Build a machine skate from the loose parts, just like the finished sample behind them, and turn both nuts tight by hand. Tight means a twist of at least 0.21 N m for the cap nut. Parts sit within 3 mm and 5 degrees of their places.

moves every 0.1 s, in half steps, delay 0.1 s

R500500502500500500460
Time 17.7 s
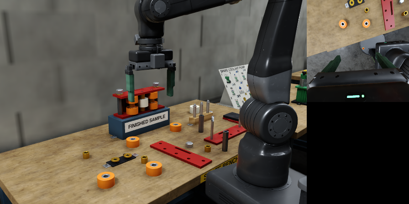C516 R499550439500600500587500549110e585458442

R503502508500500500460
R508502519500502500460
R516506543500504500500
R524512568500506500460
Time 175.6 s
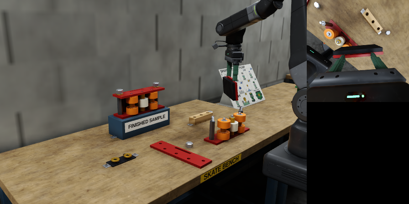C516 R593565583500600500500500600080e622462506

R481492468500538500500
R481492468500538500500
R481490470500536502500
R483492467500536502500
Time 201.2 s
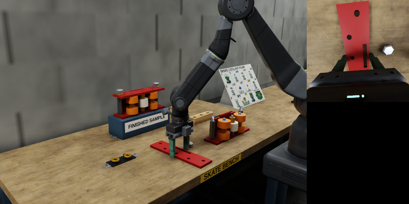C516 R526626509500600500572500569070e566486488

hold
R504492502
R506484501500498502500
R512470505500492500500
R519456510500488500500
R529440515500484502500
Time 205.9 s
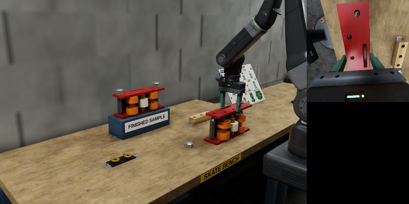C516 R586596559500600500433500574070e614464506

R502508498
R502508496
R502510498
R502508498
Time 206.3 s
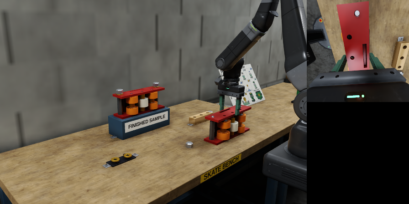C516 R586599559500600500433500574070e611466509

R500504498
R502500498
hold
hold
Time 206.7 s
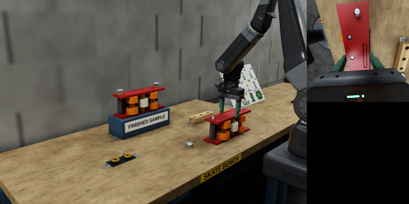C516 R586602559500600500433500574070e609467511

hold
R500502498500500500514
hold
hold
hold
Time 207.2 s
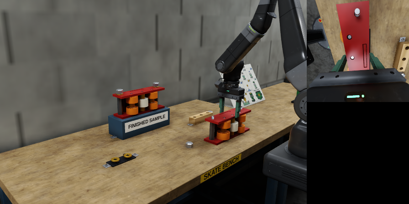C516 R586602559500600500433500574070e609467512

hold
hold
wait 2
R502486498
R498472496500502500460
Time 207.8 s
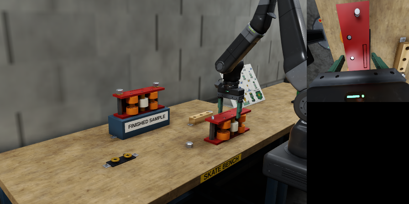C516 R586602559500600500433500574084e609467512

R483462489500508500500
R464456479500516500500
R441462465500524500500
R422474457500530500500
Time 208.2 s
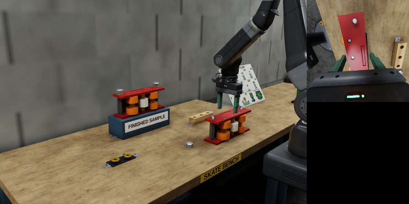C516 R582595556500600500438500578063e612464506

R411486452500536500500
R409494450498538500500
R409500450498536500500
R407508450500536502500
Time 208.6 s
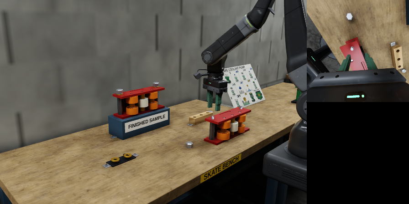C516 R563591546501600500460500592044e607465500

R409516450500538502500
R409520452498538502500
R409524452498536502500
R409524452498536500500
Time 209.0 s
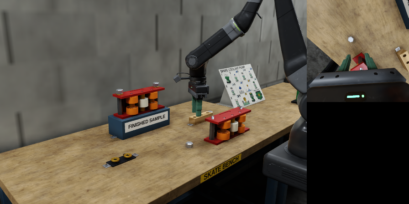C516 R543594535500600500488500599044e595469497

R411524450500536500500
R411524450500536502500
R411524452500536502500
R411524452498538502500
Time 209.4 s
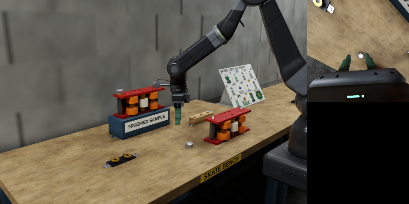C516 R523599524501600500515499599044e581475494

R411524452498538502500
R413524451500536502500
R411524452500536502500
R411522452498536500500
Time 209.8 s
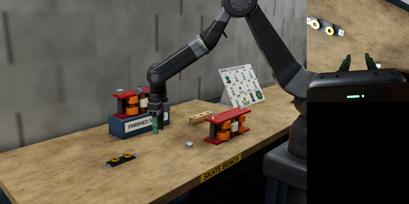C516 R502605514500600500543500590044e568485489

R414522453498536502500
R418524455500534502500
R430532462500528502500
R447538470500522502500
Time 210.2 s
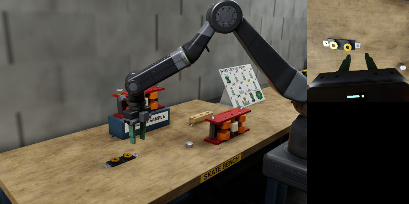C516 R483611503500600500566500575044e555497484

R472534482500512502500
R491524493500506502500
R500512500
hold
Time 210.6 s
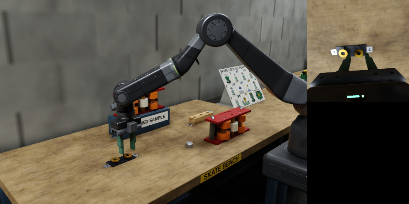C516 R475618499500600500574500567044e549506482

hold
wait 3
R504496502
hold
hold
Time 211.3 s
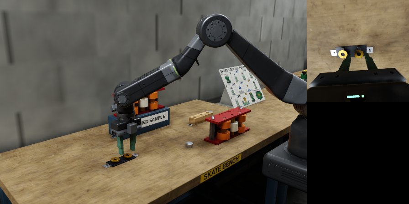C516 R475619499500600500574500567044e549506482

hold
R504506502
R504514502
R504518502
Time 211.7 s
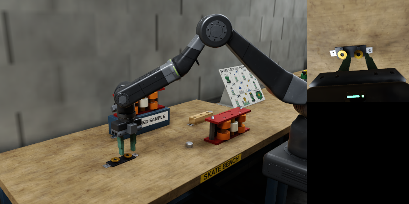C516 R475619499500600500574500567044e549506482

R504516502
R504510502
hold
hold
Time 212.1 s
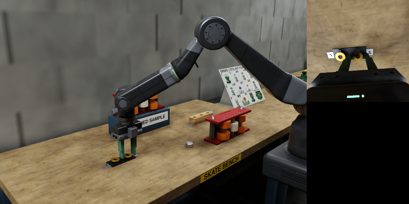C516 R475623500500600500574500567044e547508482

R502498500500500500460
R502498500500500500460
R502498500500500500460
R502498500500500500466
hold
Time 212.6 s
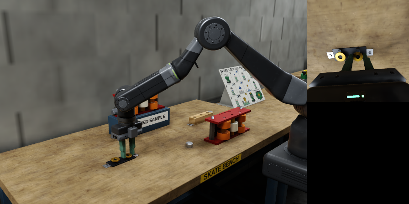C516 R475623500500600500574500567031e547508482

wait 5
R506486501
R512472505
R530462517
R549456530
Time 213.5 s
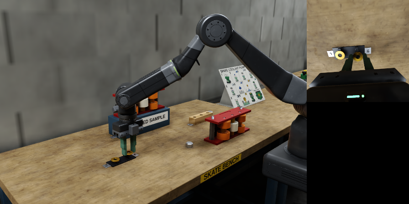C516 R477620501500600500574500567031e549506482

R570460542
R587468549500498498500
R593472554
R593472554
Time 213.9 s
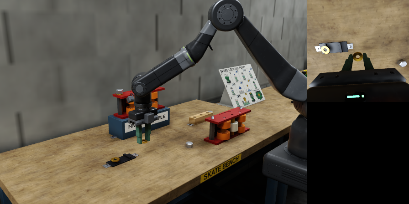C516 R490613509500600500574500568031e558494487

R593472554
R593472554500498500500
R593472554
R591472554
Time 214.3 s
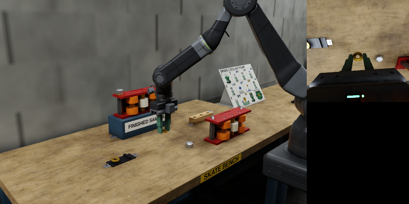C516 R513606523500600500573501569031e571483493

R591474556
R593474556
R595472554
R593472554
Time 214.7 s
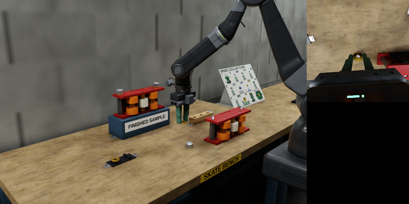C516 R533600535500600500573501569031e584475499

R593474554
R593478556
R593482556502498498500
R593486556
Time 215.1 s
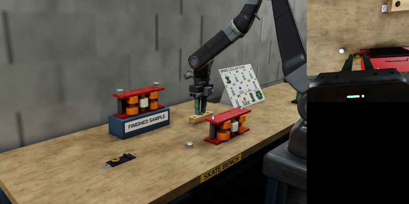C516 R554595547500600499573501569031e597469503

R593492556
R593496556500500500500
R593498556
R593498558
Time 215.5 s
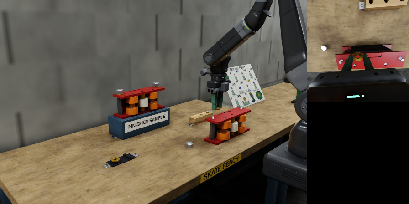C516 R572594558500600499572501569031e607466507

R595500558502498498500
R593500556
R589500552
R580498547
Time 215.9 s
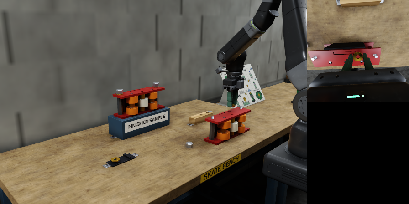C516 R595594572500600500571500570031e614466513

R559498535
R536500523
R515500511
hold
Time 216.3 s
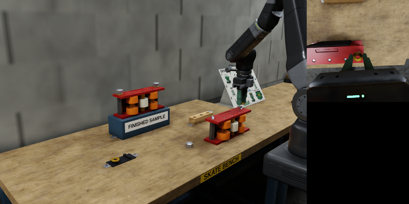C516 R606594579500600500571500570031e619466518

hold
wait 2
R500500498
R498500496
hold
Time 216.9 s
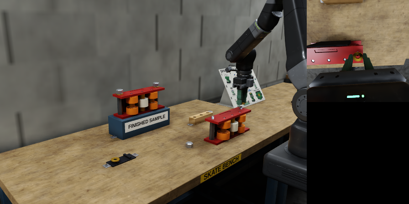C516 R606594579500600500571500570031e619467518

hold
hold
R502504500
R502510498
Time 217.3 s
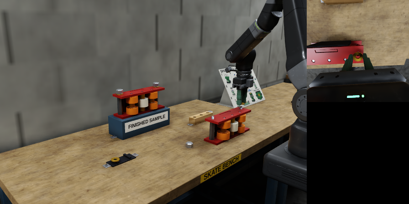C516 R606594579500600500571500570031e619467518

R500514498
R500516498
R500516498
R500514498
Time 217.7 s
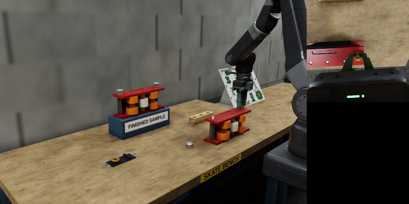C516 R606598579500600500572500570031e618468520

R502510498
R502508500
hold
hold
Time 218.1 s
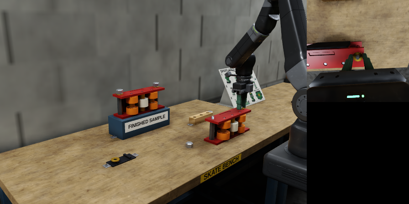C516 R606600579500600500571500570031e617469522

R500498498500500500513
hold
hold
hold
hold
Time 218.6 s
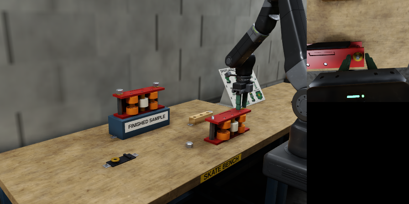C516 R606600579500600500571500570044e617469522

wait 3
R500488496
R495476494
R479466484
R460466473
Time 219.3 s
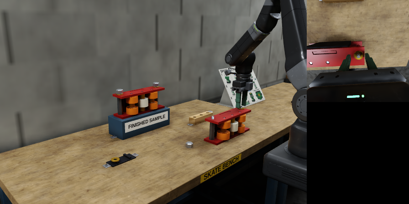C516 R605597578500600500572500570044e617468520

R436476459
R419488449
R411496444
R411500442
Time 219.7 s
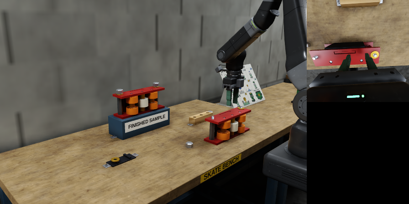C516 R590592569501600500572499570044e615465512

R410500440
R408500440
R409502442498502502500
R409504444
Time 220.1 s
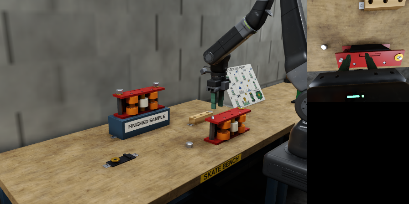C516 R572592558501600500572499570044e608466506

R411508444
R411512442
R411516442
R411518444
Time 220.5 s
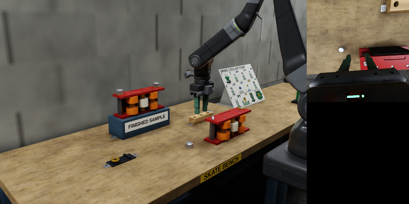C516 R549595543501600500572500569044e598468502

R411518444
R411518444500502502500
R411520444
R413520443
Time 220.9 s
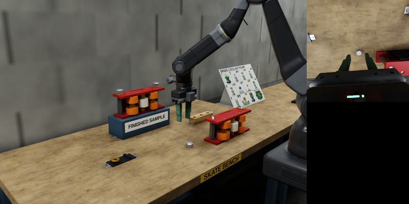C516 R532598533501600500573499569044e586473498

R413518443
R413516445
R413516445
R413518443
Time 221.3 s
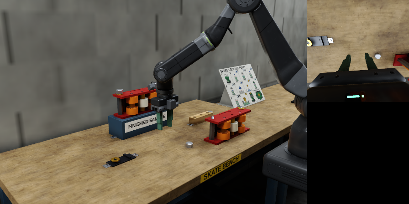C516 R509603519501600500573499569044e573480492

R413518443
R413516445498502502500
R415516445
R415518445
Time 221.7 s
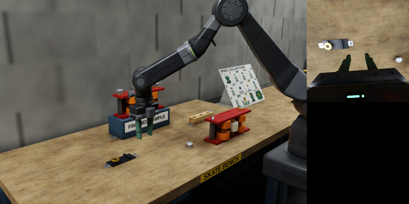C516 R489607506500600500573500568044e561491486

R413518443
R415518447
R430526456
R449534466
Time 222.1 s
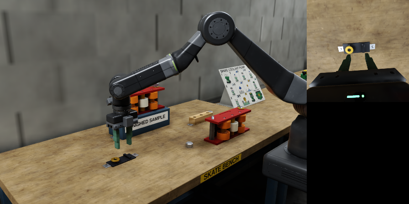C516 R472611496500600500573500568044e550504480

R472532480500502502500
R489524491
R500512498
hold
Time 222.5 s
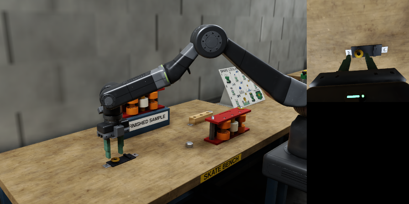C516 R464619491500600500574500567044e544513477

R502498500
hold
R502500500
R504506502
R504514502
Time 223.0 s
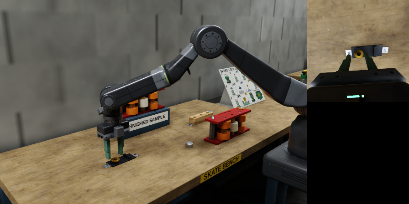C516 R464619491500600500574500567044e544514477

R504516502
R504516502
R504508502
hold
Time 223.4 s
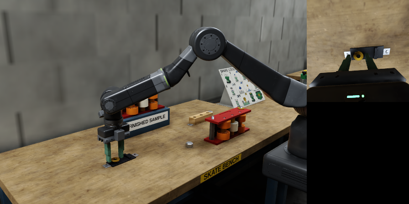C516 R464623491500600500574500567044e543516477

hold
R502498500500500500460
R502498500500500500460
R502498500500500500460
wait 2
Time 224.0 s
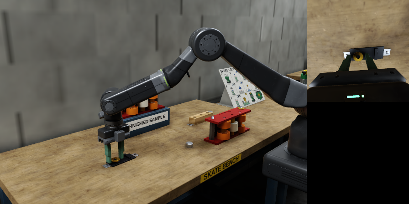C516 R464623491500600500574500567044e543516477

R502498500500500500469
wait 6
R504498500
R504496500
R506488501
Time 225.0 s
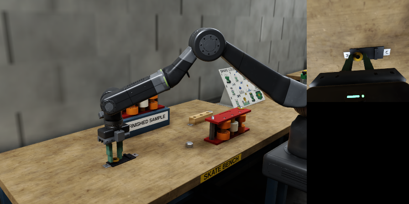C516 R464623491500600500574500567031e543516477

R510476505
R527464514
R548458522
R569462534500498500500
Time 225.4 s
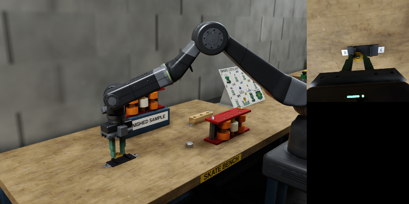C516 R468618493500600500574500567031e545511478

R586468543
R592472546
R594474546
R594476546
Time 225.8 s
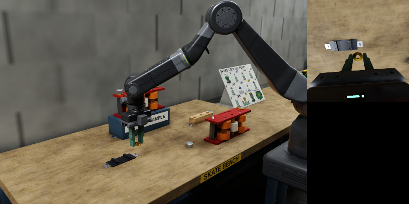C516 R487611503499600500573501568031e556496483

R594476546
R594474546500498498500
R594474546
R594474546
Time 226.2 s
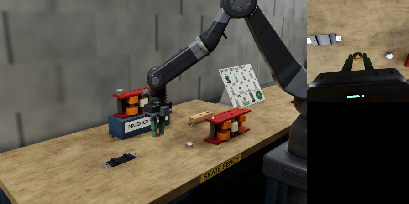C516 R505607512500600499573501568031e568484488

R594476546502498500500
R594476546
R594476546
R594474546
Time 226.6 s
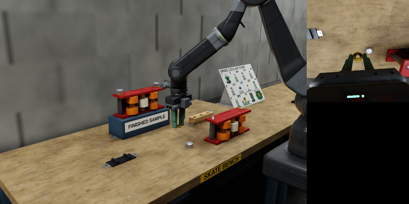C516 R528601523500600500572500569031e582475493

R594474546
R594476546
R592480544500498498500
R588486542
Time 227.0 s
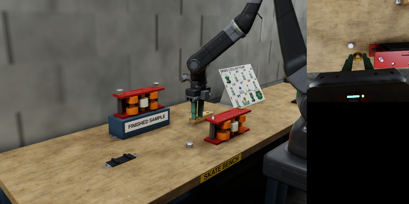C516 R548596533500600500572500569031e596468496

R580490539
R559494529
R536498517
R515500509
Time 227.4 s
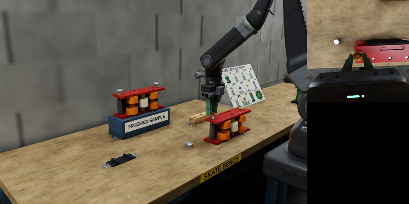C516 R563594541500600499572500570031e605465499

hold
hold
hold
R502504498
R502510498
